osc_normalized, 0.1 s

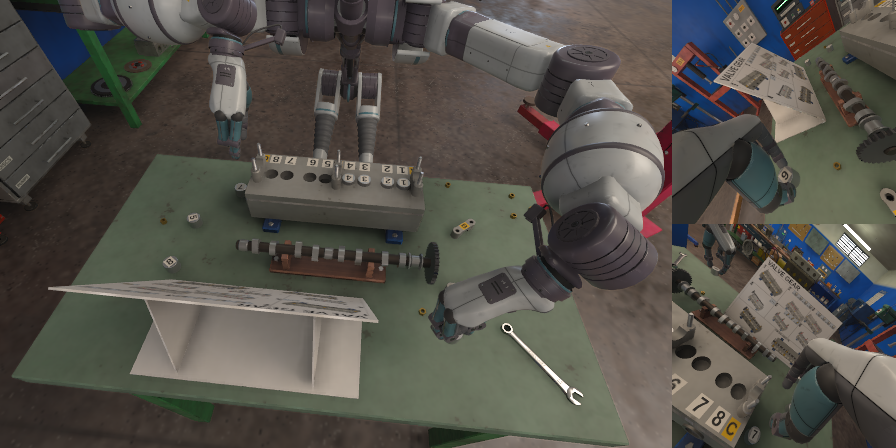R 610 -213 189, 0 -10 -100, 100 5 0, 26, tips 22 26 153, 22 91 155, 9 54 92. L 955 243 105, 10 3 -99, -29 96 0, 13, tips 22 -35 153, 23 -81 155, 9 -55 79. Base. Camera 1171 38 651, -61 -3 -79, -9 100 3

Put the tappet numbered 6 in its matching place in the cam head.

[-0.025, -0.054, -0.118, 0.003, -0.005, 0.005, 0.56, 0.000, 0.000, 0.000, 0.000, 0.000, 0.000, 0.000, 0.000, 0.000, -0.051, -0.076, 0.022, 0.003, 0.007, -0.111, 1.00, 0.000, 0.000, 0.000, 0.000, 0.000, 0.000, 0.000, 0.000, 0.000, 0.000, 0.000, 0.000]
